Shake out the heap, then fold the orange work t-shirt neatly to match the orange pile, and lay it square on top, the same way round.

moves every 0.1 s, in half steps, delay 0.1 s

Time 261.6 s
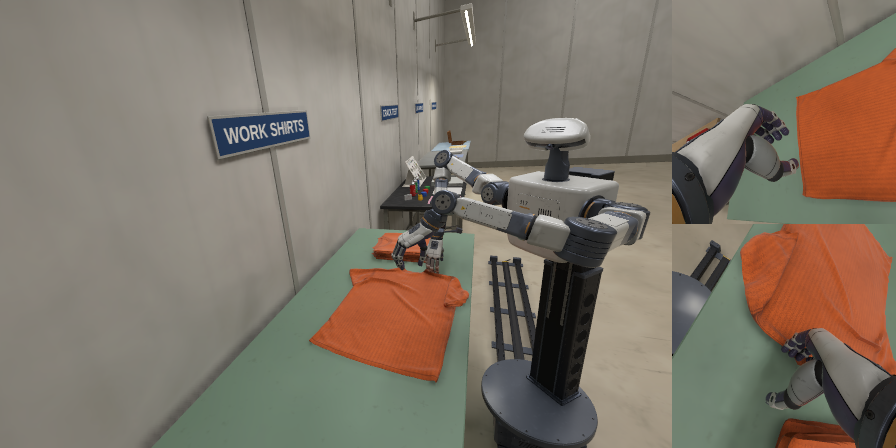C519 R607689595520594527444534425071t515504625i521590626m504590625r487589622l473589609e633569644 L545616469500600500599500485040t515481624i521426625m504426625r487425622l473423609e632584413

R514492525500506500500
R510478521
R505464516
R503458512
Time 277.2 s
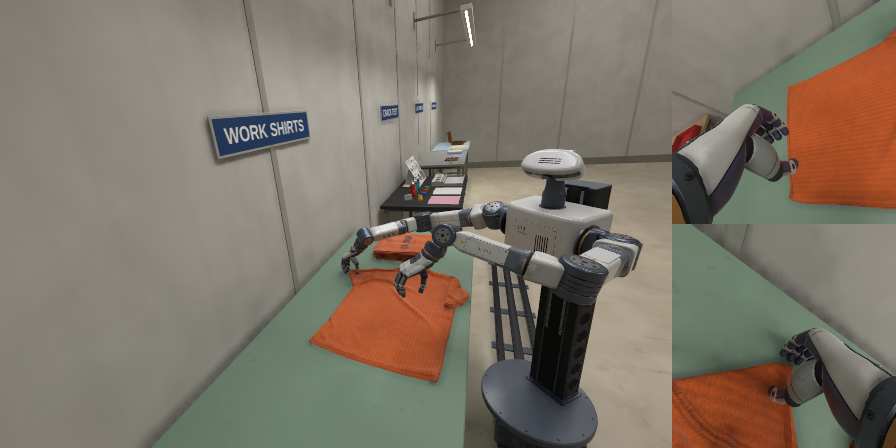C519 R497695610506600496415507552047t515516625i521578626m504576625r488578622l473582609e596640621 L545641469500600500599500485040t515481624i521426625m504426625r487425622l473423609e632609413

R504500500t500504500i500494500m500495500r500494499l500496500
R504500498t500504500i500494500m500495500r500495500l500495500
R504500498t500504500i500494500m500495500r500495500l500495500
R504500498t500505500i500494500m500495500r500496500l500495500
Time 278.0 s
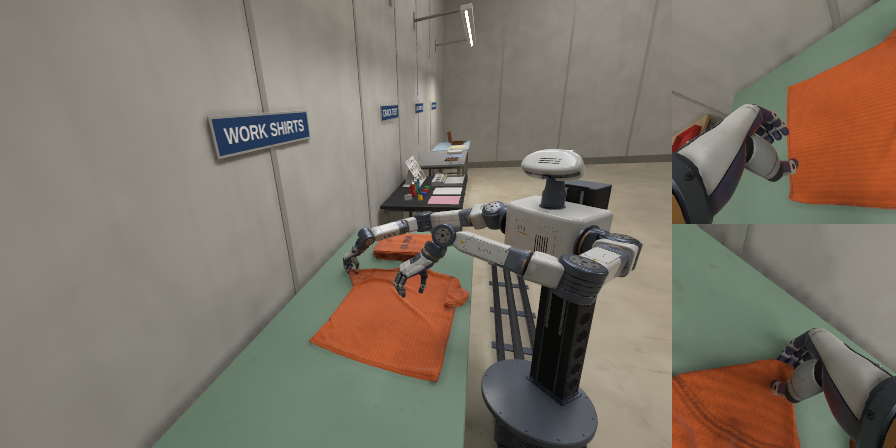C519 R498695609506600496415507552025t515525625i521564626m504565625r488565622l472570609e597640622 L545641469500600500599500485040t515481624i521426625m504426625r487425622l473423609e632609413

R504500498t500506500i500493500m500495500r500495500l500495500
R504500498t500506500i500493500m500495500r500495500l500495500
Rt500506499i500493499m500495500r500495500l500495500
R502500500t500507499i500493499m500495500r500495500l500495500
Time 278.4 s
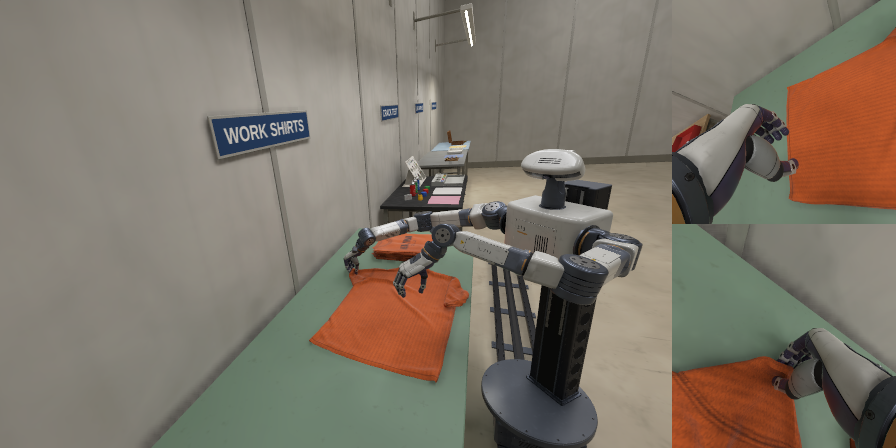C519 R499695608506600496415507552012t515531625i521556626m504559625r488559622l472564609e597640623 L545641469500600500599500485040t515481624i521426625m504426625r487425622l473423609e632609413

R504500500t500507500i500493499m500495500r500495500l500495500
R504500498m500494500r500495500l500495500
R504502498t500507499i499493498m500494499r500495500l500495500
R504502498t500503499m500493499r500495500l501495500
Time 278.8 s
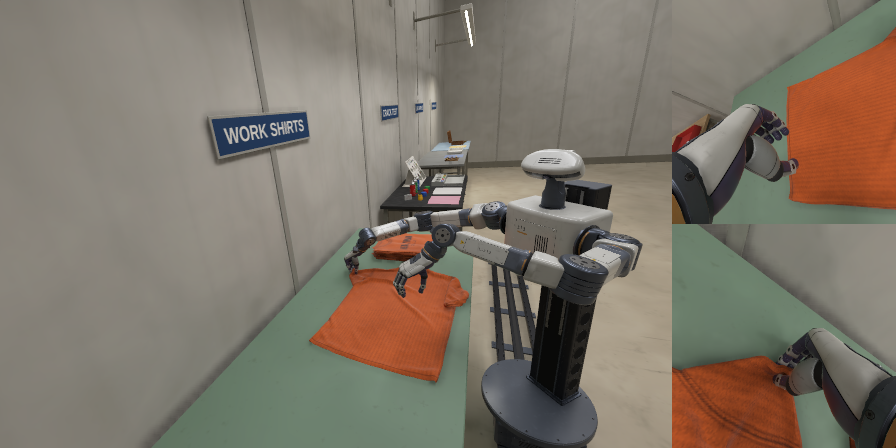C519 R500695608506600496415507553005t515534626i522553626m504553626r488552622l472556609e598640623 L545641469500600500599500485040t515481624i521426625m504426625r487425622l473423609e632609413

Rt500508498i499496499m500498499r500495500l501492500
Rt501520494i499490496m501495497r500496500
Rt503532487i498485493m501493495
Rt504538482i498480491m501490494
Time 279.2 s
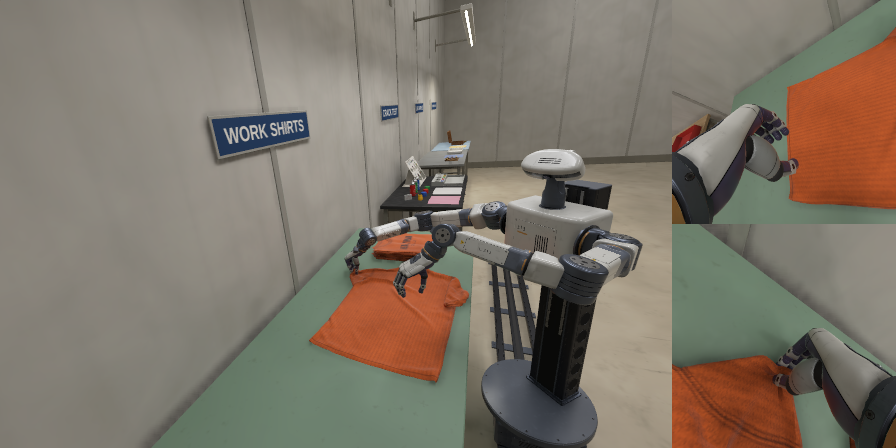C519 R500695608506600496415507552003t515535625i520553626m504553626r487547622l473549609e598640623 L545641469500600500599500485040t515481624i521426625m504426625r487425622l473423609e632609413

hold
hold
hold
hold
R500496500502498502500
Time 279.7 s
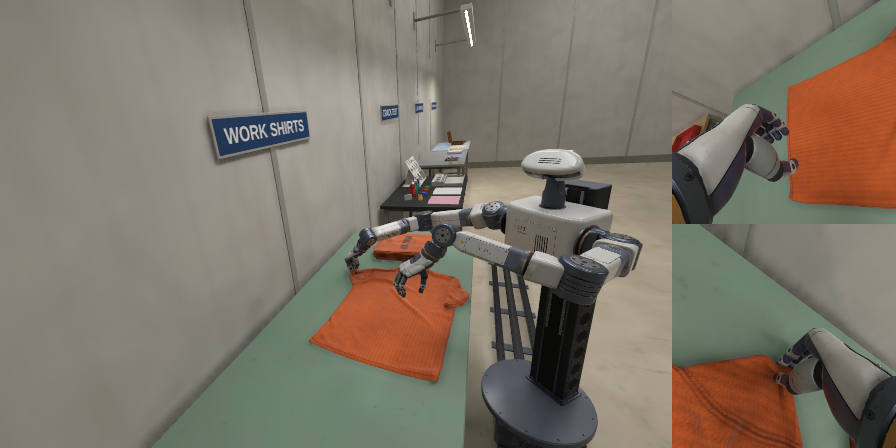C519 R500695608506600496415507552002t515536625i521553626m503554626r487547622l473549609e598640623 L545641469500600500599500485040t515481624i521426625m504426625r487425622l473423609e632609413

R502488500502498504500
R506480499505498506500
R508472499505498508500
R508468499505496510500
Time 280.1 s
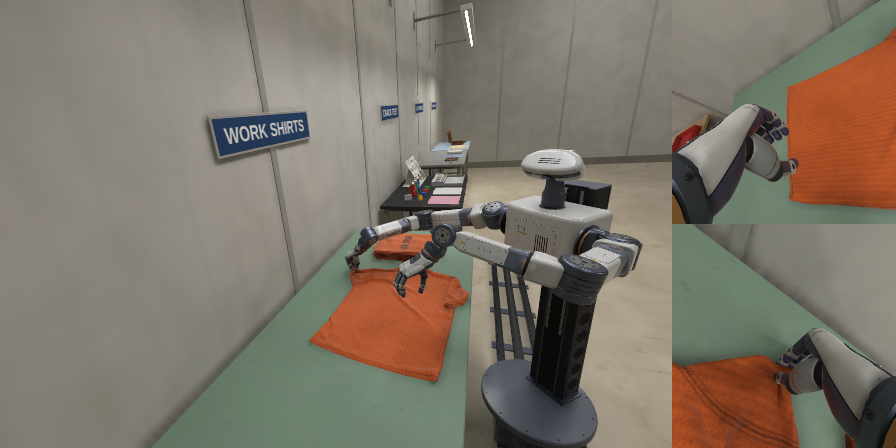C519 R501690608501600500414501551002t515536625i521553626m503554626r487547622l473549609e600639626 L545641469500600500599500485040t515481624i521426625m504426625r487425622l473423609e632609413

R508470499505496510500
R510472499505496510500
R512474497505498510500
R516474495505498510500
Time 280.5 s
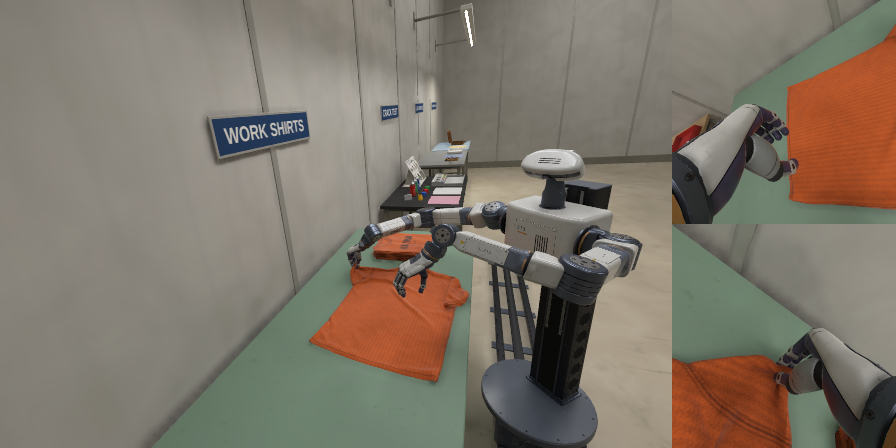C519 R503685608495600503413494549002t515536625i521553627m503554626r487547622l473549609e603637630 L545641469500600500599500485040t515481624i521426625m504426625r487425622l473423609e632609413

R517474490507498509500
R519474492507498509500
R519476492505498510500
R518476494505498512500
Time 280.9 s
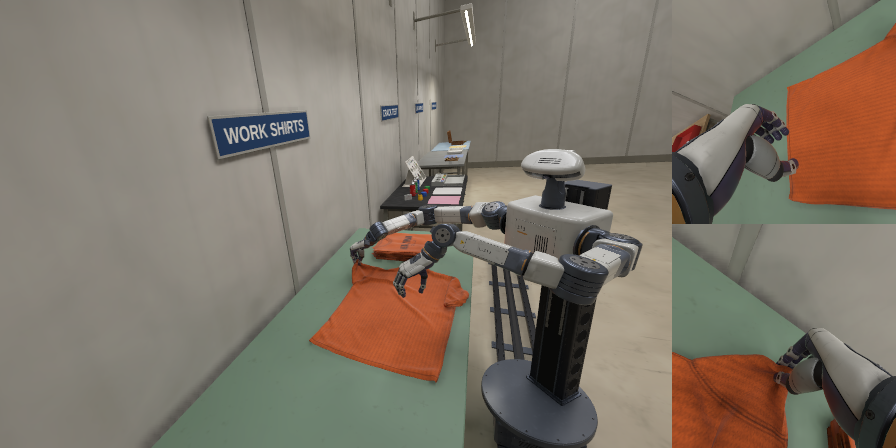C519 R507679606487599507413485547002t515537625i521554627m503554626r487547622l473549609e606635633 L545641469500600500599500485040t515481624i521426625m504426625r487425622l473423609e632609413

R517476492505498512500
R517476492505498510500
R517476492505498510500
R516480495505498508500
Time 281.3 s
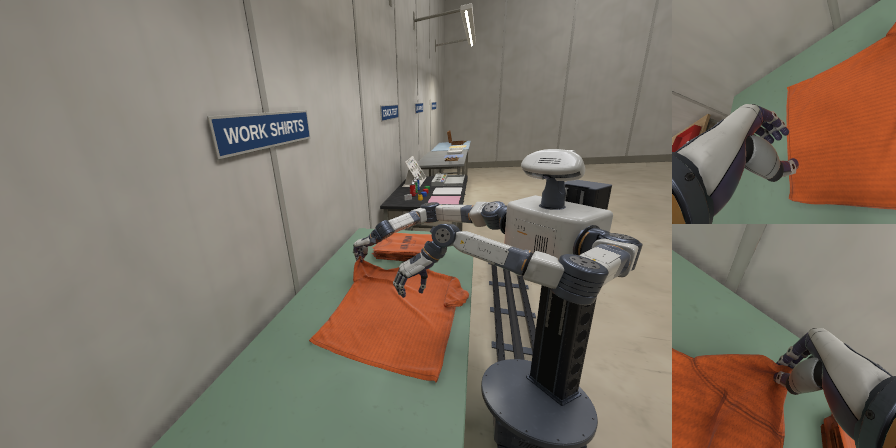C519 R509675605480597510414478546002t515537625i521554627m503554626r487547622l473549609e610633636 L545641469500600500599500485040t515481624i521426625m504426625r487425622l473423609e632609413

R512486495505498506500
hold
R502498500
hold
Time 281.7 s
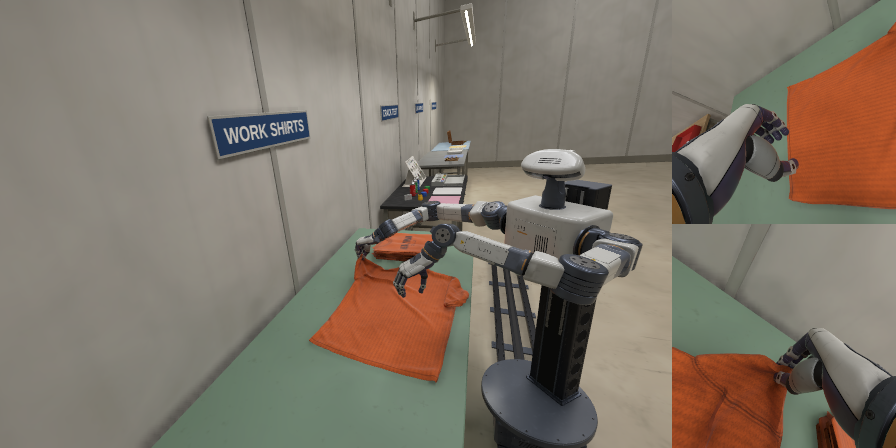C519 R511673604478597512414475545002t515537625i521554627m503554626r487547622l473549609e611632637 L545641469500600500599500485040t515481624i521426625m504426625r487425622l473423609e632609413

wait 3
R500500500500500502500
Lt500504500i500496500m500496500r500496500l500496500
R500500500 L492502501500502502500
L480506502
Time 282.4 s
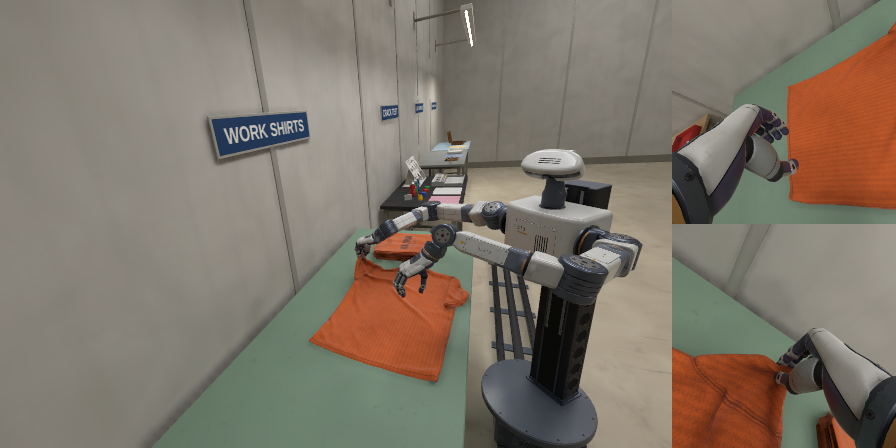C519 R511673604477597512414474545002t515537625i521554627m503554626r487547622l473549609e611632637 L544641469499600500599501484047t515484624i521422625m504423625r487421622l473420609e632609413

L464512503500504502500
L454516504500506504500
L448516505500506504500
L448516505500506504500
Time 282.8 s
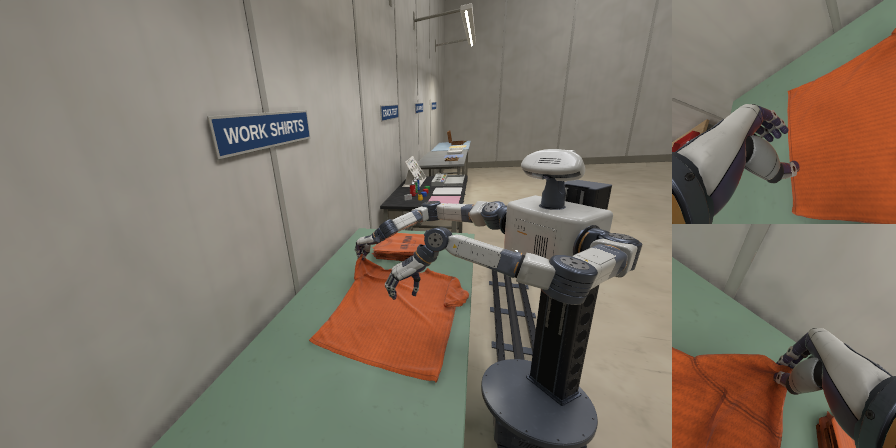C519 R511673604477597512414474545002t515537625i521554627m503554626r487547622l473549609e611632637 L535644470498600501598502480048t515485624i521422625m504422625r487421622l473419609e628612419

L448516505501506506500
L448518505501506506500
L448516505501504506500
L448516507500506504500
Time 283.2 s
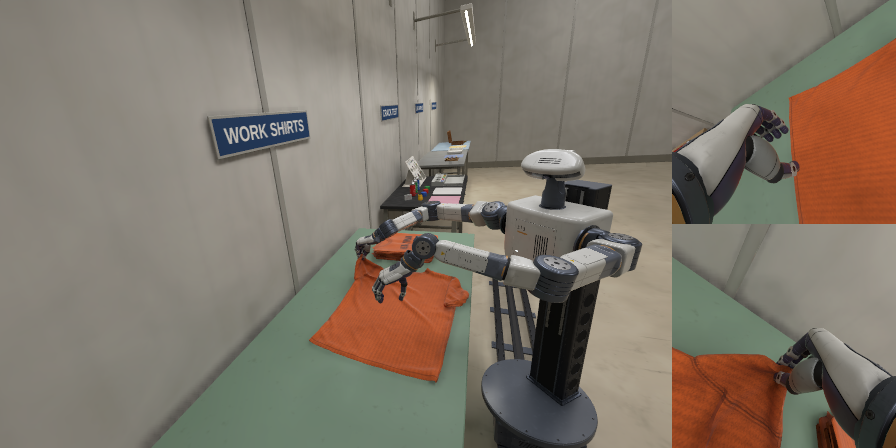C519 R511673604477597512414474545002t515537625i521554627m503554626r487547622l473549609e611632637 L525647471495600501597505477048t515485624i521422625m504422625r487421622l473419609e623615427

L448516507500506504500
L448516507501506506500
L456512504
L468510503500502504500
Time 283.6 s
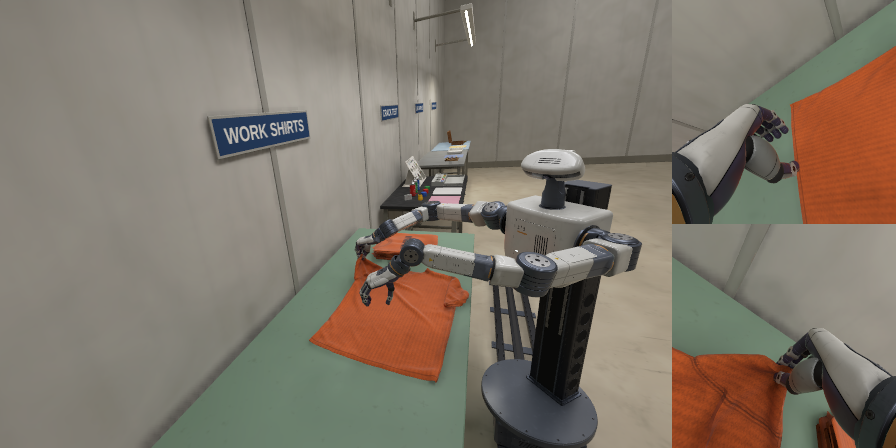C519 R511673604477597512414474545002t515537625i521554627m503554626r487547622l473549609e611632637 L515651472493600502596508473048t515485624i521422625m504422625r487421622l473419609e619617438

L484506501500502502500
L494502499
hold
hold
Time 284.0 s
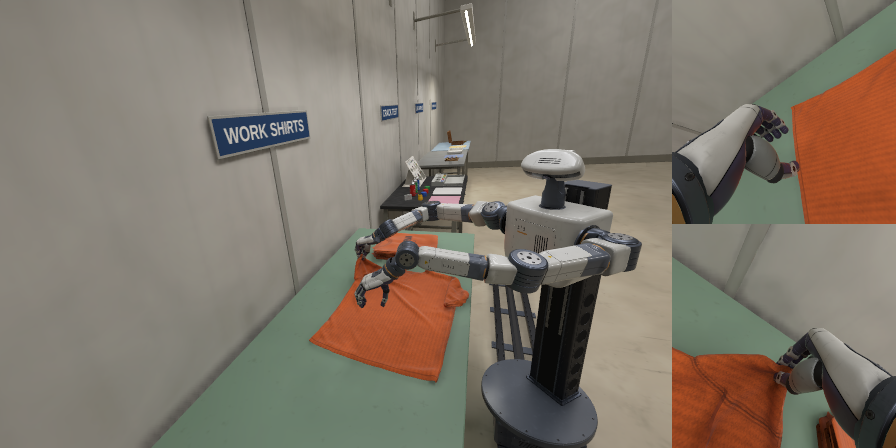C519 R511673604477597512414474545002t515537625i521554627m503554626r487547622l473549609e611632637 L513651472492600502596509472048t515485624i521422625m504422625r487421622l473419609e618617442

L500500500
hold
R500500502 L502500502 B501501500
R502500504 L502500504
R503500506 L502502504 B502502500
R503500508 L503500508 B503503500
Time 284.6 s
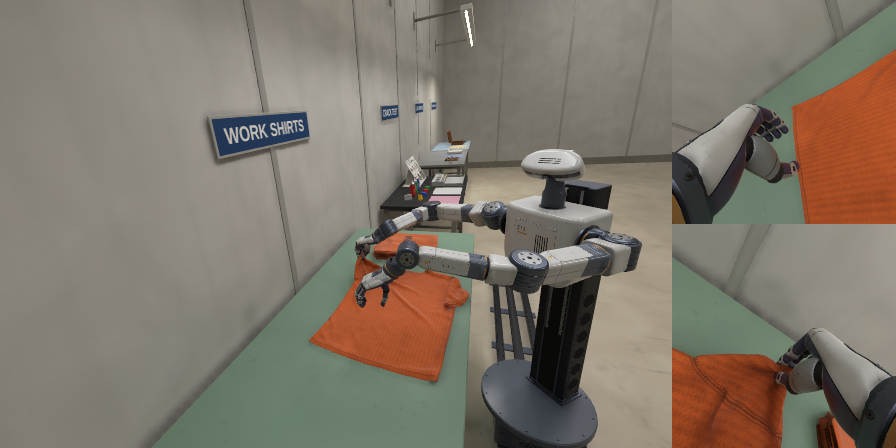C519 R511673605477597512414474545002t515537625i521554627m503554626r487547622l473549609e611632637 L513651472492600502596509473048t515485624i521422625m504422625r487421622l473419609e618617441

R505500510 L505500510 B504503500
R505500510 L505500510 B504504500
R505500512 L505502512 B504505500
R507498513 L507498515 B505505500
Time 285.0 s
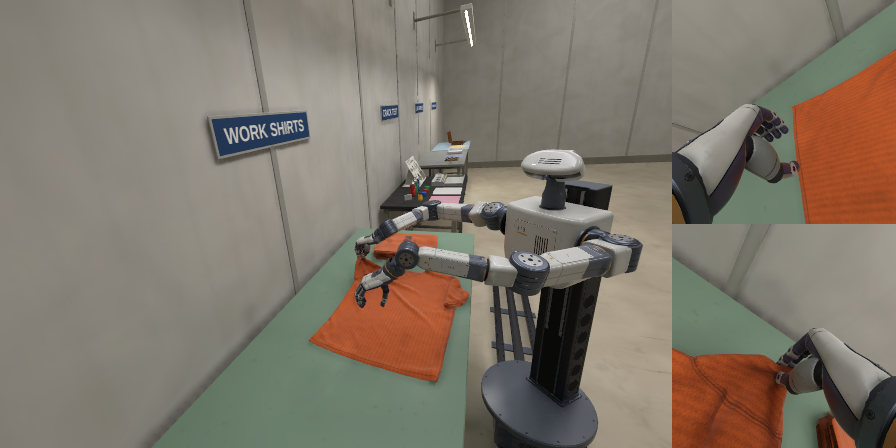C519 R511673604477597512414474545002t515537625i521554627m503554626r487547622l473549609e612631636 L513651472492600502596509472048t515485624i521422625m504422625r487421622l473419609e617617438

R508500517 L508500517 B506506500
R508502517 L508500519 B507507500
R508500519 L508500519e504492496 B507507500
R510500521 L510500519 B507507500
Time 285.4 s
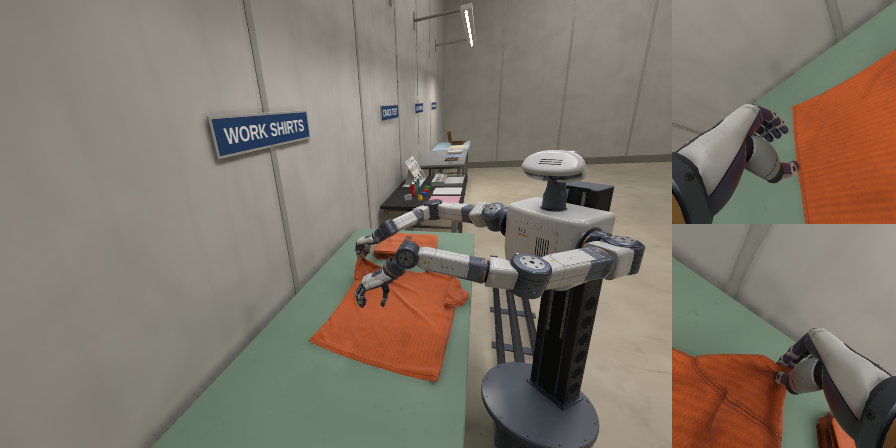C519 R511673604477597512414474545002t515537625i521554627m503554626r487547622l473549609e613629634 L513651472492600502596509473048t515485624i521422625m504422625r487421622l473419609e615617433

R510500523 L510498521 B508508500
R510500525 L510500525 B509509500
R510500523 L510500525 B509509500
R512500525 L512502525 B509510500
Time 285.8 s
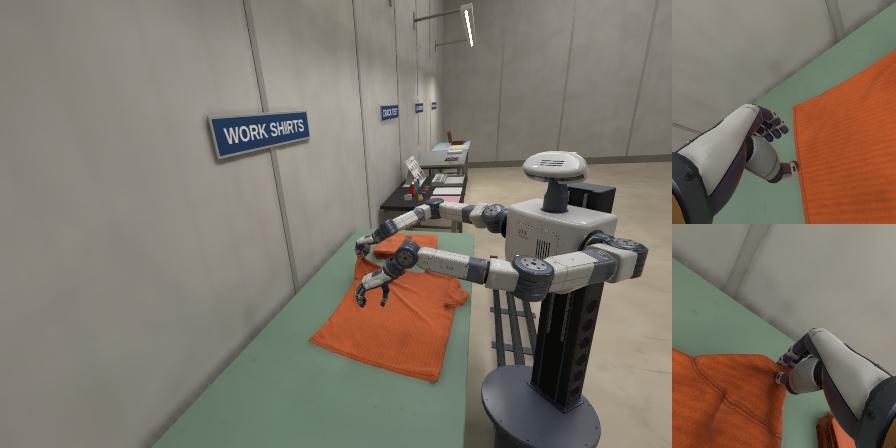C519 R511673604477597512414474545002t515537625i521554627m503554626r487547622l473549609e614627632 L513651472492600502596509473048t515485624i521422625m504422625r487421622l473419609e613616428

R515500529 L513498527 B510510499
R515498529 L515498529 B511510499
R511500529 L511500531 B511511500
R513500531 L513502531 B511511500
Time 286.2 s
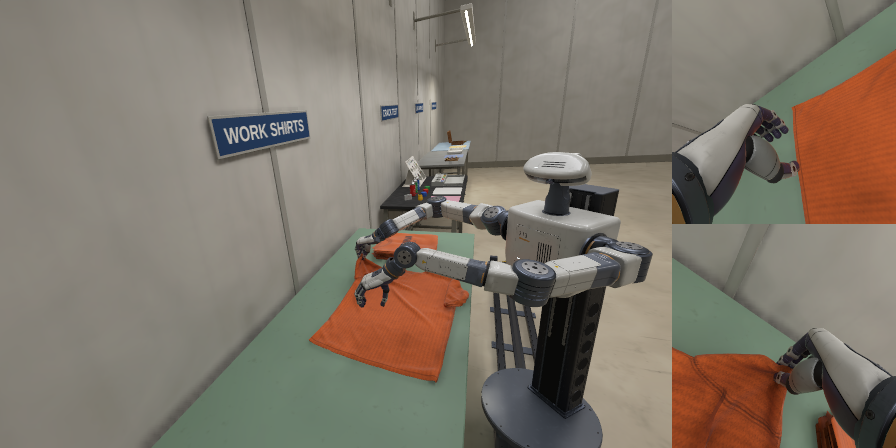C519 R511673605477597512414474545002t515537625i521554627m503554626r487547622l473549609e616624628 L513651472492600502596509472048t515485624i521422625m504422625r487421622l473419609e611616423

R515500531 L515500531 B511512500
R515500533 L515500531 B511512500
R515498533 L515500533 B512512500
R513500533 L513502535 B512512500
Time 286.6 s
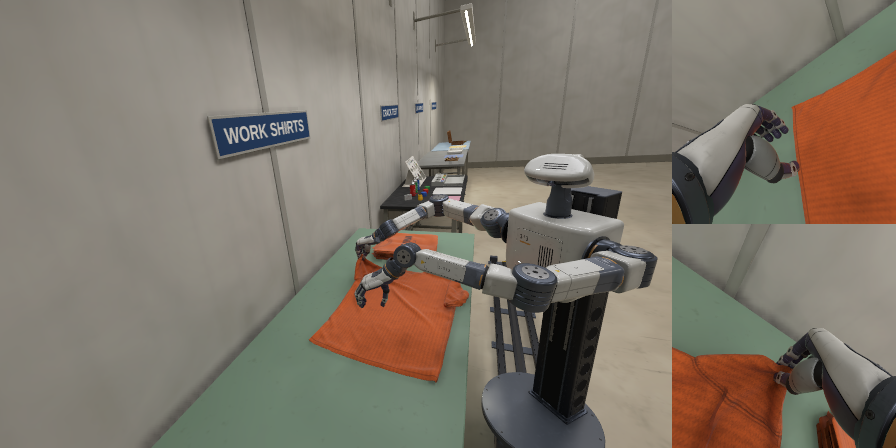C519 R511673605477596512414474545002t515537625i521554627m503554626r487547622l473549609e618620624 L513651472491600502596509472048t515485624i521422625m504422625r487421622l473419609e608616417

R513502533 L515502535 B512512500
R515500535 L515500533 B512512500
R517498535 L517498533 B512512500
R517498535 L515498535e497490512 B512512500
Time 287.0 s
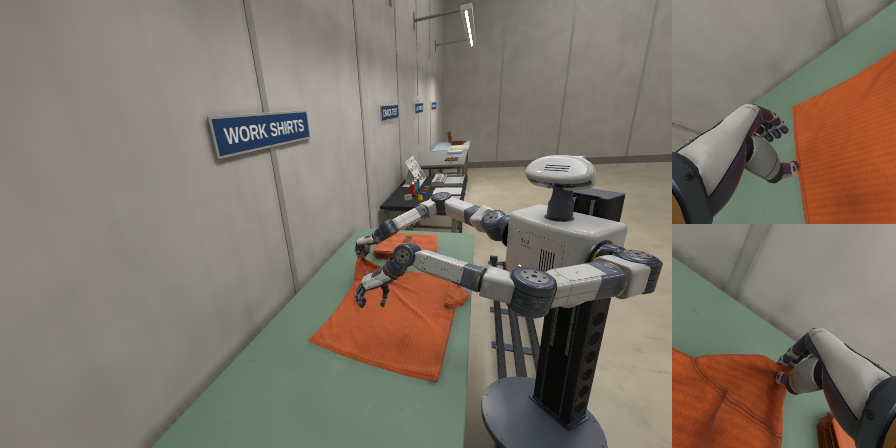C519 R511673605477597512414474545002t515537625i521554627m503554626r487547622l473549609e619617619 L513651472492600502596509472048t515485624i521422625m504422625r487421622l473419609e604615412

R515500535e523492506 L515500535e499486510 B512513500
R513500533 L515500533e497490512 B512513500
R515498531 L515500531 B513512500
R515500533 L515500533 B512511500
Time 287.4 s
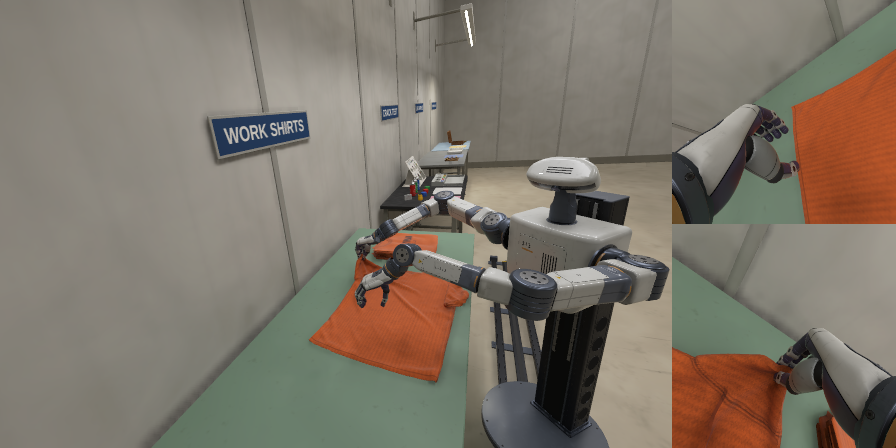C519 R511673604477597512414474545002t515537625i521554627m503554626r487547622l473549609e621615613 L513651472492600502596509472048t515485624i521422625m504422625r487421622l473419609e600613407

R513502533 L513502533 B511512499
R515500533 L515500533 B511512499
R517498531 L515498533 B512511500
R513500531 L513500529 B511511500
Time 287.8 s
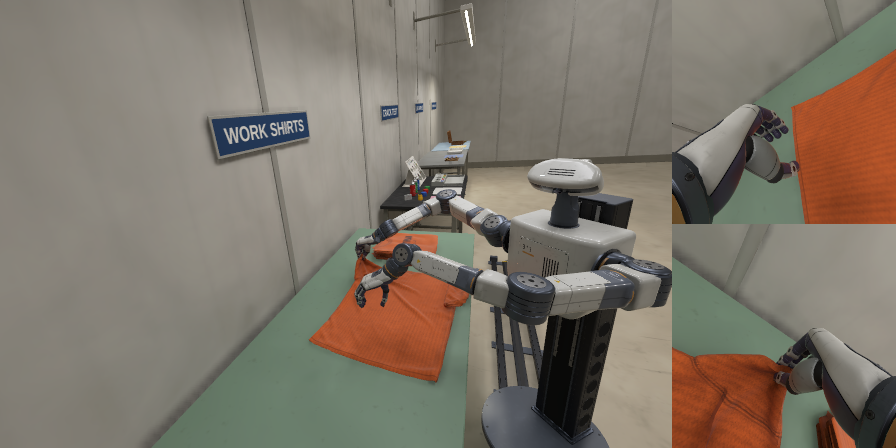C519 R511673605477596512415474545002t515537625i521554627m503554626r487547622l473549609e622612607 L513651472492600502596509472048t515485624i521422625m504422625r487421622l473419609e597613404

R511502529 L511502529 B510511500
R515500529 L515500527 B510510500
R515500527 L515498529 B510510500
R511500527 L510500525 B509509500
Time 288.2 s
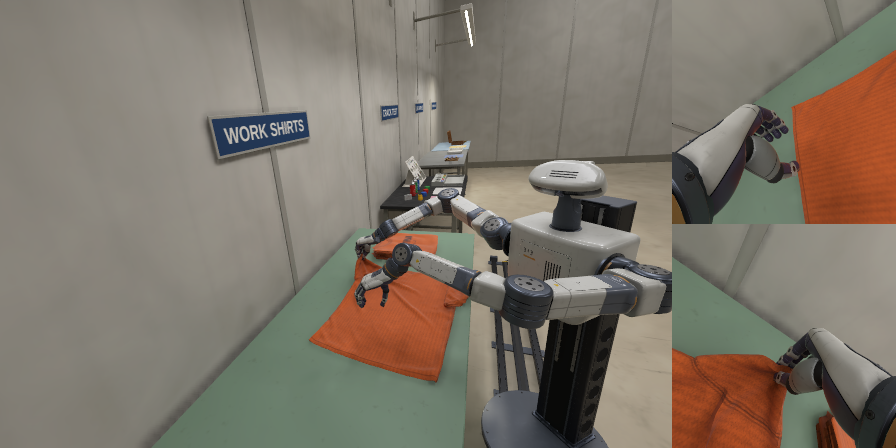C519 R511673605477597512415474545002t515537625i521554627m503554626r487547622l473549609e622610602 L513651472492600502596509472048t515485624i521422625m504422625r487421622l473419609e594613401

R510500525 L510500525 B509509500
R510500523 L510500523 B509509500
R510498521 L510500523 B508508500
R510498519 L510500519 B507507500
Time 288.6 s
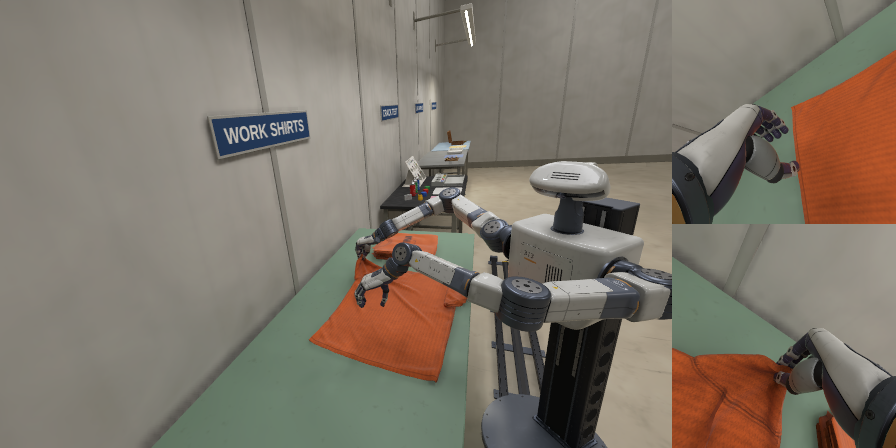C519 R511673605477597512414474545002t515537625i521554627m503554626r487547622l473549609e622608597 L513651472492600502596509472048t515485624i521422625m504422625r487421622l473419609e592612399

R510500519 L510500519 B507507500
R508502519 L508500519 B506506500
R505500516 L505500516 B505506500
R505500516 L505500514 B505505500
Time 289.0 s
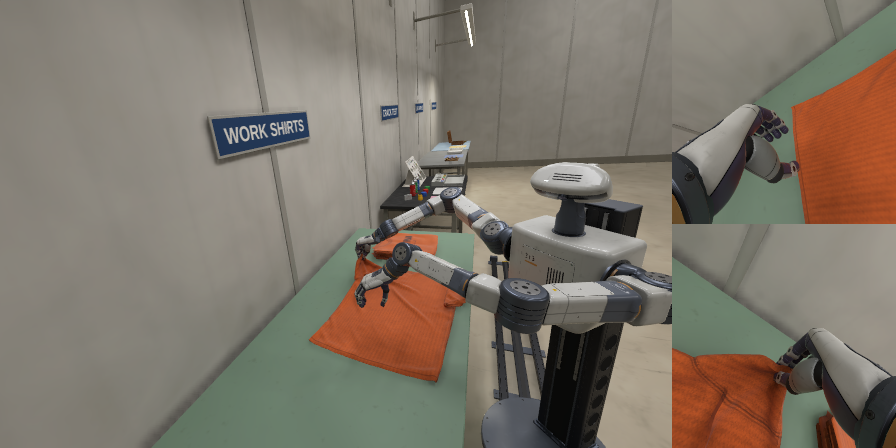C519 R511673605477597512414474545002t515537625i521554627m503554626r487547622l473549609e622607593 L513651472492600502596508472048t515485624i521422625m504422625r487421622l473419609e590612398

R507498511 L507498511 B505504500
R505500510 L503500510 B503504500
R505500508 L503500510 B503503500
R505498506 L505498506 B503502500
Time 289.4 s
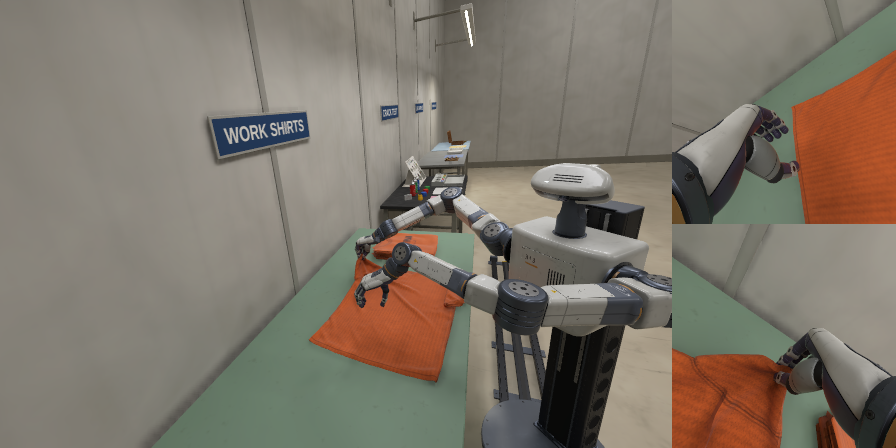C519 R511673605477597512415474545002t515537625i521554627m503554626r487547622l473549609e622606591 L513651472492600502596509472048t515485624i521422625m504422625r487421622l473419609e589612397

R501502506 L502500504
B501501500
R498500500
R495500494 L500500496 B500500499
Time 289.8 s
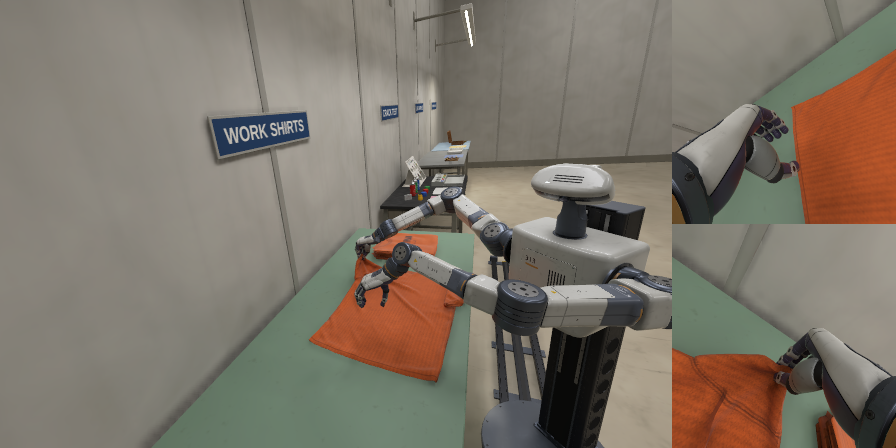C519 R511673605477597512414474545002t515537625i521554627m503554626r487547622l473549609e622606591 L513651472492600502596509472048t515485624i521422625m504422625r487421622l473419609e588612396

R493500491 L499502492500498500500 B499500498
R491500491500498500500 L499500492 B500500497
R491498491 L501500492500498500500 B501500496
R489500489500498500500 L497500488500498500500 B500500495
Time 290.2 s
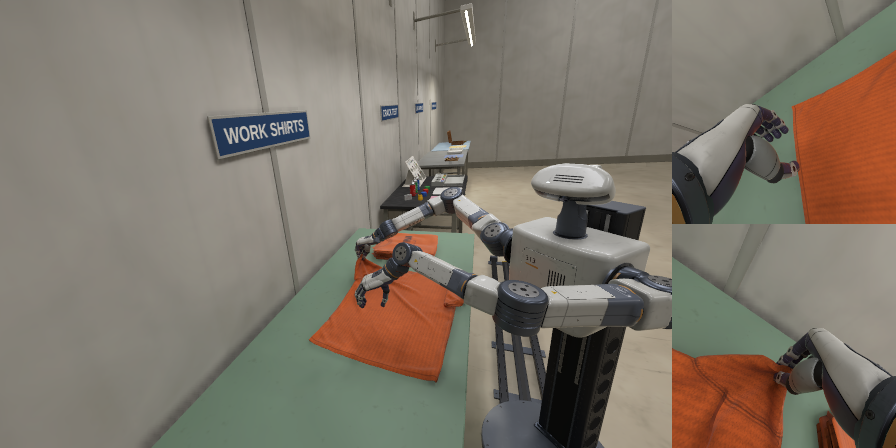C519 R511673604477597512414474545002t515537625i521554627m503554626r487547622l473549609e621607591 L513651472492600502596509472048t515485624i521422625m504422625r487421622l473419609e588612396

R487500485500498500500 L499502484 B500500494
R486500483500496500500 L500500482500496500500e503490486 B500500493
R482500482500496500500 L500500482e501490488 B500500492
R480500478500496500500 L498498480500496500500 B500500491
